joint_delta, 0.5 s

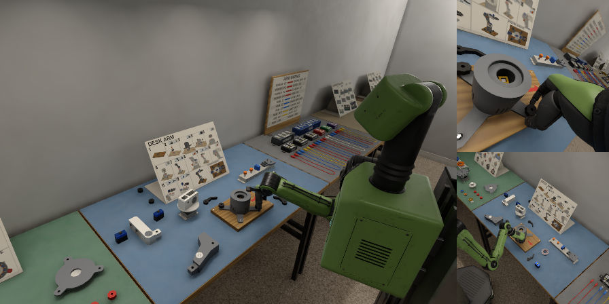R joints -1 34 116 -99 69, 424 -395 42, 0 0 -100, 44 -90 0, 17, tips 14 25 124, 18 67 125, 6 45 69, -10 42 61. Torso joints 700. Base. Camera 156 584 826, 36 -81 -46, -90 -43 6

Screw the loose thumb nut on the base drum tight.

R500500500500500483t494517499i508484498m500500499r500500499 B500500500
